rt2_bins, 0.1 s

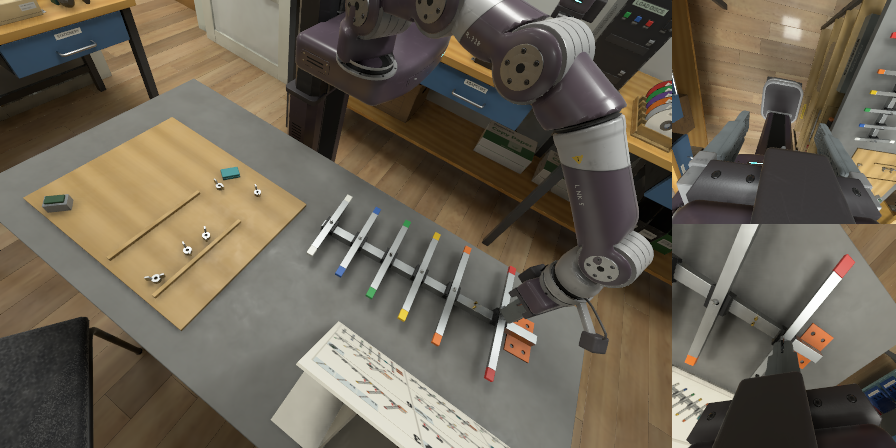R 566 -397 62, 1 0 -100, 63 77 1, 2. L 350 25 321, 0 0 -100, 0 -100 0, 94. Base. Camera 323 -799 593, -20 54 -81, 82 55 16

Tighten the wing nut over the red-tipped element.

0 128 127 127 129 129 107 255 128 128 128 128 128 128 0 128 128 128
